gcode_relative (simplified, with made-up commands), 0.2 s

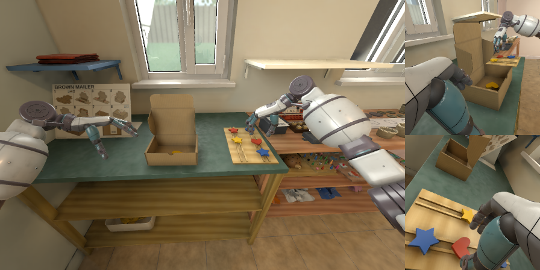R 852 -325 78, 3 1 -100, 32 95 2, 58, tips 22 19 153, 30 97 154, 6 98 154. L 754 311 103, -17 -52 -84, -64 70 -31, 116, tips 21 10 153, 30 -126 155, 6 -126 154. Base. Head -3 33. Camera 269 -5 445, 84 -4 -54, -5 -100 0

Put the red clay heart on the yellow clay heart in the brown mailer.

T1 G91 G1 X0.4 Y-4.0 Z-10.3 A0.0 B0.0 C0.0 S58.8
T2 G91 G1 X0.0 Y0.0 Z0.0 A0.0 B0.0 C0.0 S115.8
